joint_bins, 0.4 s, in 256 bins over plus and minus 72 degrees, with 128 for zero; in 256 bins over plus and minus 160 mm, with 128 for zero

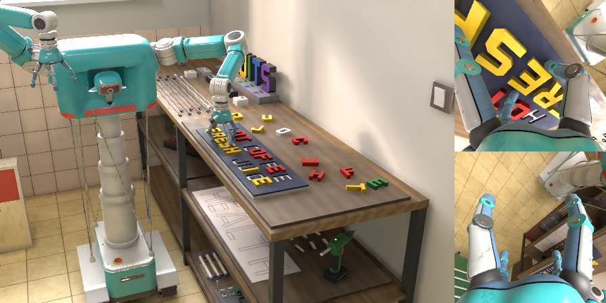R joints 141 70 -111 113 -47 82 147, 359 -217 323, 0 0 -100, 0 100 0, 126, tips 0 -73 123, 72 0 123, 0 72 123, -72 0 123. L joints 79 79 -92 105 -86 68 -49, 442 388 45, 1 1 -100, 1 -100 -1, 64, tips 0 39 123, 100 0 105, 0 -39 124, -98 0 106. Torso joints 440. Base. Camera 2301 -255 844, -86 31 -40, 34 94 -2

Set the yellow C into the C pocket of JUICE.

128 128 128 128 128 128 128 255 128 128 128 128 128 128 128 128 128 128 128 128 129 137 129 136 130 131 138 138 128 128 128 126 128 130 128 129 127 130 128 129 128 128 128 128
